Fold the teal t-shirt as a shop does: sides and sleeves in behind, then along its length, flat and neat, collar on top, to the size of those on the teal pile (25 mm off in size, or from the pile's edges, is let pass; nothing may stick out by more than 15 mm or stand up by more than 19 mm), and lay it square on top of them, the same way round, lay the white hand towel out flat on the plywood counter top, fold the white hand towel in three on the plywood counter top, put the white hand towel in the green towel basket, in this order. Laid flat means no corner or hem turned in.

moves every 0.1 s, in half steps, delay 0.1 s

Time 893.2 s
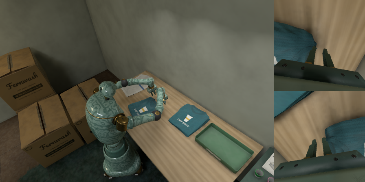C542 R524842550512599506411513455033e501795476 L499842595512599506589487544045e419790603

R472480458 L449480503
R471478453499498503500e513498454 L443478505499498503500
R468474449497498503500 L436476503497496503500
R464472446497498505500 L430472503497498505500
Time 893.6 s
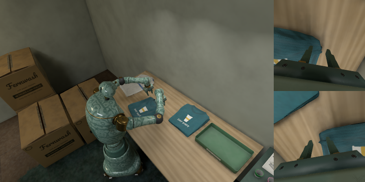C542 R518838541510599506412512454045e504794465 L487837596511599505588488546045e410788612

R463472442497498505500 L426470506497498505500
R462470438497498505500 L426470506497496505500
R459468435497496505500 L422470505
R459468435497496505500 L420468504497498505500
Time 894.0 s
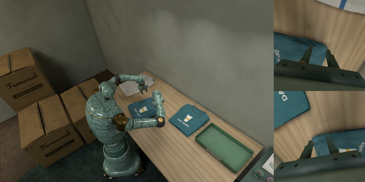C542 R510831528508600505413509452045e506789453 L471831597508600504587491548045e397783620

R458466433495498504500 L418466505495498506500
R458468433495498506500 L418466506497496505500
R459468435497496505500 L420468506497496505500
R462468438497496505500 L424470505497498505500
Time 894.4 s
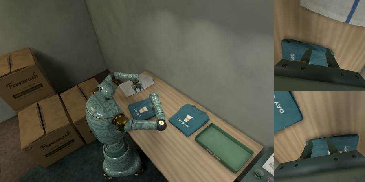C542 R501825514505600503413506450045e507783440 L453824598506600503586494550045e383777626

R463470440 L424470505497498505500
R464472444497498503500e493480456 L428472505497498505500
R466472446495498506500 L435474506497498505500
R470476451 L442476503497498505500
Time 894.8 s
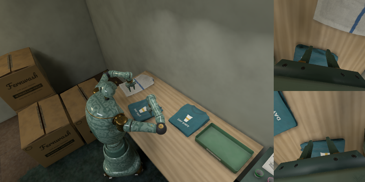C542 R493818501503600502414504448045e505778430 L437818600503600501586497551045e369773629

R474478456497498503500 L447476504
R476480462 L453480502499498503500
R480484469499498503500 L461484502499498503500
R488492483 L478490503
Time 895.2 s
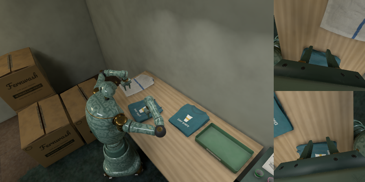C542 R487814492501600501415501447045e503774422 L426814600501600500585499553045e359771629

R496496495
L500500500
hold
R500500500500498500519 L499500498500500500519
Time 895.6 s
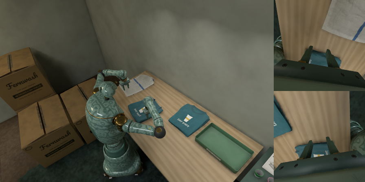C542 R487813491500600500415500447045e503774422 L425813601501600500585499553045e359770629

R504504507499494498500 L508504498502506499500
R507508515499488496500 L516506497504514499500
R508510519500484494500 L522508497505518496500
R510510518500482494500 L526510496505520496500
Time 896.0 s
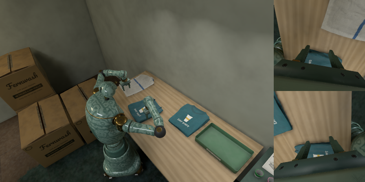C542 R488815493502600500419502441064e504775425 L427814600501600502588498547064e362771629

R510510520500482494500 L528512496505522496500
R512512524501480491500 L530514497507524496500
R513514527501476491500 L532514496507526496500
R513516527500476492500 L534514496507528496500
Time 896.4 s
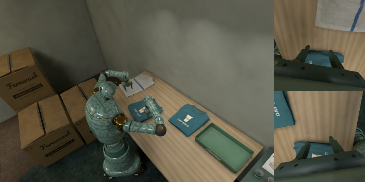C542 R490817498508600501429506430064e505778430 L434817599505600506595494530064e368774629

R513516529500474492500 L536516495508530493500
R516516531501472489500 L538516494508532493500
R516518531501472489500e502534527 L540516494509532495500
R516518533501472489500 L542518493509534495500
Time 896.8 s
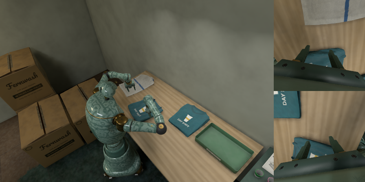C542 R494821505514599503446510417064e506784436 L442821598510599511599489507064e375779628

R517518535501470489500 L544518493508534493500
R517518535501470489500 L544518493508534493500
R517520535501470489500 L542520495508536493500
R517520535501468489500 L544520495510536493500
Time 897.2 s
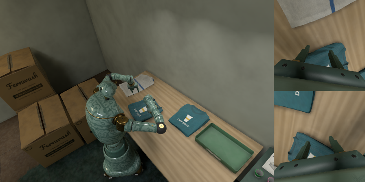C542 R498825512521598506467513407064e506791442 L452825597517598514597485480064e382785626

R519518534500468487500 L544520495510536493500
R519520534500470487500 L544518493510536493500
R517520535503470489500e485550519 L542518493508534493500
R514518533501470489500e483550518 L542518493508534493500
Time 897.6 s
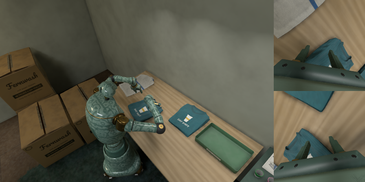C542 R502830520527596512491515401064e504801447 L462830596526595515587484453064e387792623

R516518531501472489500 L541516496509532495500
R514516531501472489500 L538516494509530495500
R513516529501474491500 L536516493508530493500
R515516527501476491500 L534514496508530493500
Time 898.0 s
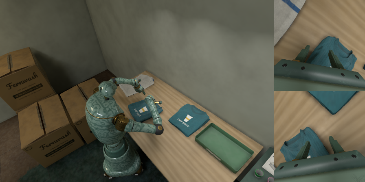C542 R506834527531593518514514402064e500809451 L471834595533593514572485432064e390798620

R513514527501476491500 L534514496506528494500
R512512526501478491500 L532512494507524496500
R511512522501480491500 L528512496507522496500
R510512518500482494500 L524510497505522496500
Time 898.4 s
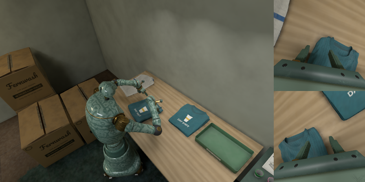C542 R509837533533591524532513406064e497815453 L479837594539591512556487418064e393802617

R508508519500484494500 L522508495503520497500
R507506517500486494500e492516507 L520508496503516497500
R504504507501492496500 L510504499503508497500
L502500499
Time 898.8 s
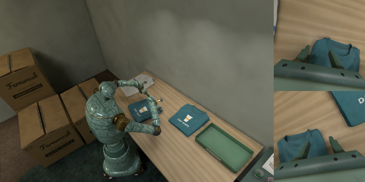C542 R511840537534590527543511410064e495817455 L483839594542590509544488411064e395804616

hold
R498498501
R500502500 L500502500
R500514500 L500514500
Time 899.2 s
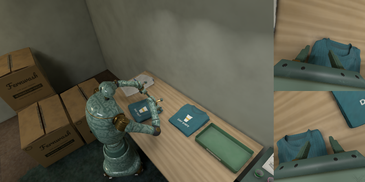C542 R511840537534590528543511411064e495817454 L483839594542590509544488411064e395804616

R498526501501500502500 L500526500
R497540503 L500540500
R499546503 L500546500500502500500
R499550503 L498550501
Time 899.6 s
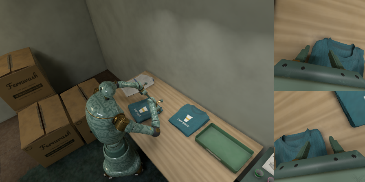C542 R511847537533590528543512411064e493821453 L484846594542590509544489411064e394808614

R499548503 L498548501
R501542502 L497542499
R500532500 L500532500e493522490
R500518500 L500518500
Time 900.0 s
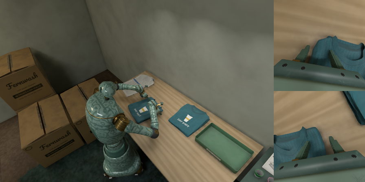C542 R511857538533590528543512411064e490825452 L484856594542590509544489411064e392813612

hold
R499502498 L498502501
L498502501500500500500
hold
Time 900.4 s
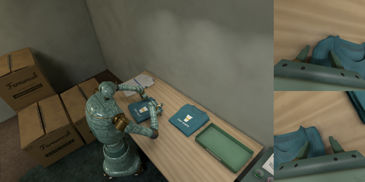C542 R511858538533590529544512411064e490825452 L484857594543590509544488411064e392813612

R500502500500500500497 L500502500500500500497
R500504500503500501500 L500504500497500499500
R500504500503500503497 L499504498496500499497
R500506500 L501506497496500499500
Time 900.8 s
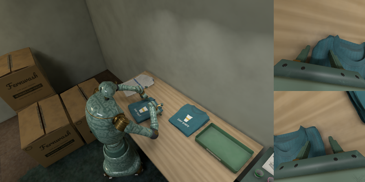C542 R511858538533590530543514411059e490825451 L484857594544590508543486411059e391814612

R497506505503498501497 L501506496496500499497
L503506495
R498506507503500503497 L504506492496500499497
R496506508 L503506491
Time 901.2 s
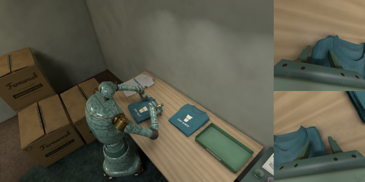C542 R511858538533589531544514411056e490825451 L484857594544589507543485411056e391814612

R497506509505500503497 L504506492496500499497
R495506510506498505500 L503506491
R495506510506498505497 L503506491493500498497
L504506492
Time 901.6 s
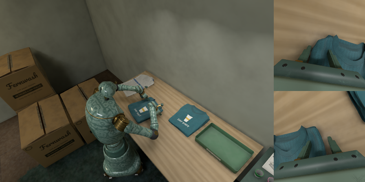C542 R511858538532589531543516411054e489825451 L484857593545589506544484412053e391814612

R495506510508500504497 L504508492493502498497
R495506510 L505508490493502498500
R495508512508498506497 L505508490493500498497
L505508488493500498500
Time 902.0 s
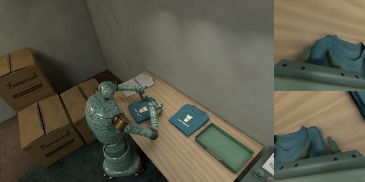C542 R511857539531589533543518412052e489825450 L484857593546589504544481412050e390814612

R495508512508498506497 L505508490492502496497
R494508514508498506497 L507508489491502497500
R494508514508498506497 L507508487489502497497
R493510513510500505500 L507510487489502497500
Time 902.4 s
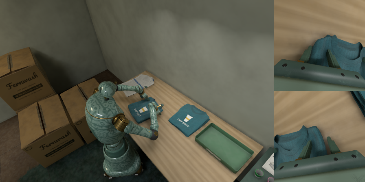C542 R510857539530589535543521412050e489826450 L484857592547588502543479412047e390814612

R495510512510500505497 L507510487491502497497
R493510513511498507500 L509510487490500495500
R494510514511498509497 L508510485488500495497
R494510514 L508512485489502497500
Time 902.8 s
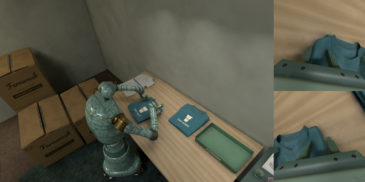C542 R510857540529588539543525413048e489826449 L484856592549587499543475413046e389815612

R492512515508498506497 L508512485
R493510517508498504497 L508512485
R494510514506498505497 L510510484493502498497
R494510514506498505497 L510510484
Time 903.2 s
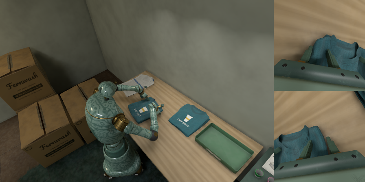C542 R510857541528587540543526413047e489826449 L485856591549587498543474414045e389815612

R494510514506498505497e491512505 L508510485493502498497
R496510514506500505497 L509510487
R496508514506500505497 L509508489493502498497
R494508514506498505497 L509508487
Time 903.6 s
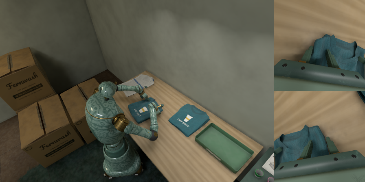C542 R509857541528587540542527413044e488827450 L485856590549587497543473414042e389815612

R495508512503498503497 L509508489495502497497
R497506511 L509508489
R497506511505498503497 L508506491496502499497
L508506491
